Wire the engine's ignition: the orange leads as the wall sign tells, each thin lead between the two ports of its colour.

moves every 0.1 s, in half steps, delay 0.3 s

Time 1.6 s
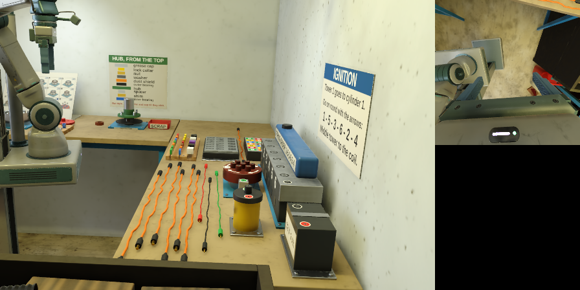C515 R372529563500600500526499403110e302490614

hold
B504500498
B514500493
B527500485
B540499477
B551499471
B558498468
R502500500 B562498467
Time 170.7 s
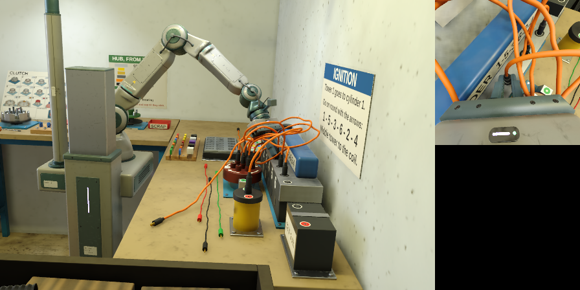C515 R555592577540575448421500439014e463502638

hold
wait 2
R502512500
R502500500
R502496500
hold
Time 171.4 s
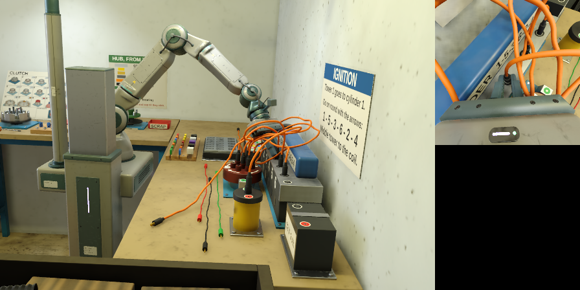C515 R555592577540576448421500439014e463502638

hold
hold
hold
hold
R500496502500500498510
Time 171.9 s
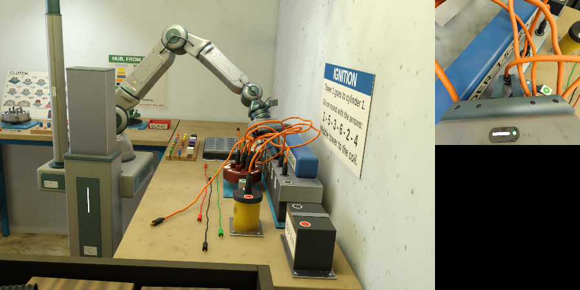C515 R555592577539577449421499439014e462502637

R500496502500500498506
hold
hold
hold
hold
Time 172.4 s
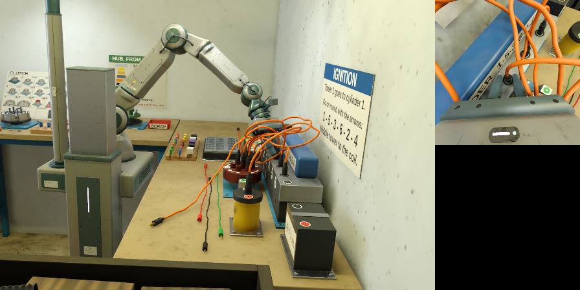C515 R555591577539577449421500439020e462501637

hold
hold
hold
hold
hold
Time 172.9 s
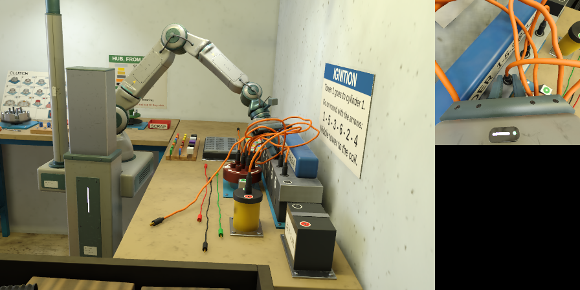C515 R555591577539577449421500439020e462501637

R498496502
R495490507
R490480514
R485472520
R475472534502498502500
R467476547503498504500
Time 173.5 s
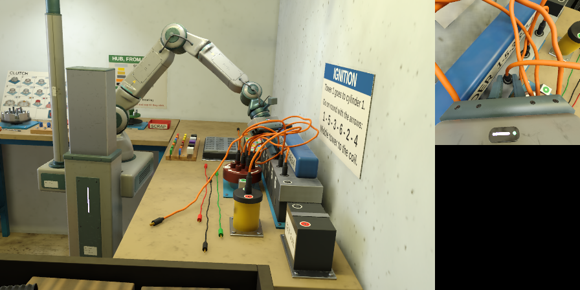C515 R554590578539577449421500439020e460500638

R459468567505496503500
R454458582507496505500
R455450590507496507500
R463444590509498509500
R473440589509500509500
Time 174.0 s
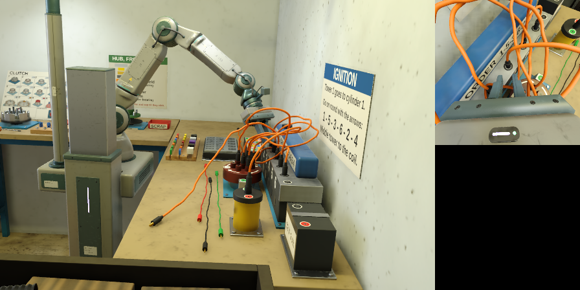C515 R546582591539579452422500437020e447492642

R479434586511500508500
R482428584514500512500
R485424575516498514500
R482430555521490517500
R476442532523482521500
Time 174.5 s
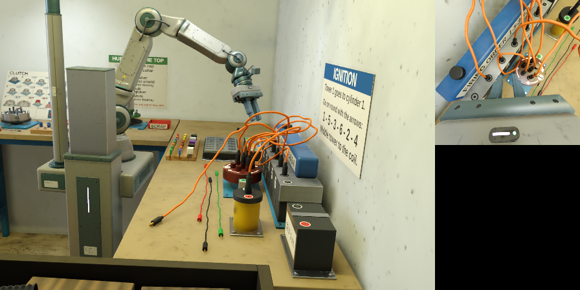C515 R537566615534585460423500436020e434486642

R470464502522478523500
R466486479519474521500
R460502462517470520500
R456512452515468518500
R454520446513468518500
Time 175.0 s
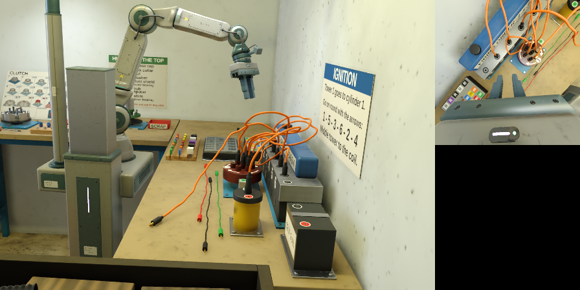C515 R531551624521596480432499426020e430485637

R453524442511468521500
R452528438509468521500
R452530438509468519500
R450532437507466519500
R449534433505466519500e515504478
